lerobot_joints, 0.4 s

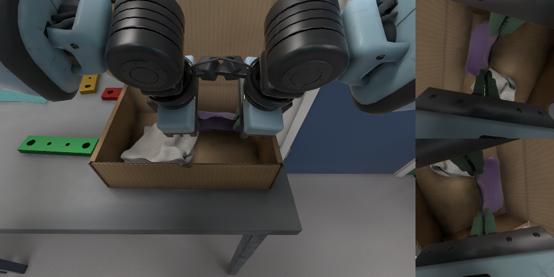R joints 136 31 -91 118 79 -81 -2, 498 -62 67, 39 14 -91, 92 -1 39, 4. L joints 146 24 -102 114 84 -71 0, 502 27 67, 40 -15 -91, -92 2 -40, 4. Torso joints 312. Base. Head 0 50. Camera 220 0 348, 64 0 -77, 0 -100 0
{"right_j1.pos": 135.9, "right_j2.pos": 30.8, "right_j3.pos": -90.9, "right_j4.pos": 118.4, "right_j5.pos": 79.4, "right_j6.pos": -80.7, "right_j7.pos": -1.9, "right_grip.pos": 4, "left_j1.pos": 145.8, "left_j2.pos": 23.9, "left_j3.pos": -101.6, "left_j4.pos": 114.4, "left_j5.pos": 83.9, "left_j6.pos": -71.0, "left_j7.pos": 0.2, "left_grip.pos": 4, "t1.pos": 311.9, "forward.pos": 0.0, "left.pos": 0.0, "turn_left.pos": 0.0, "pan.pos": 0.0, "tilt.pos": 49.9}

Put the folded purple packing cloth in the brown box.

{"right_j1.pos": 134.4, "right_j2.pos": 31.3, "right_j3.pos": -91.2, "right_j4.pos": 122.6, "right_j5.pos": 81.2, "right_j6.pos": -81.1, "right_j7.pos": 2.0, "right_grip.pos": 6, "left_j1.pos": 144.4, "left_j2.pos": 24.0, "left_j3.pos": -101.6, "left_j4.pos": 118.3, "left_j5.pos": 85.8, "left_j6.pos": -71.4, "left_j7.pos": 3.4, "left_grip.pos": 5, "t1.pos": 312.1, "forward.pos": 0.0, "left.pos": 0.0, "turn_left.pos": 0.0, "pan.pos": 0.0, "tilt.pos": 50.0}
